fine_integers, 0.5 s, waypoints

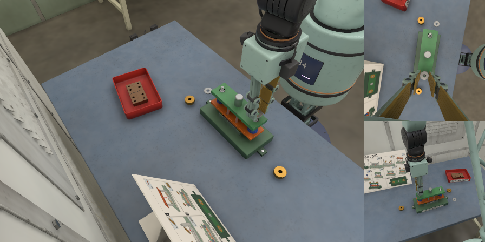R 501 94 173, 0 0 -100, -100 0 0, 30. Base. Camera 929 376 790, -31 -50 -81, -81 59 -6
50084,9387,17294,-22171,22203,16,3023,0,0,0

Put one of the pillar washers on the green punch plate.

50031,9441,16038,-22174,22204,18,2065,-3,-17,-5
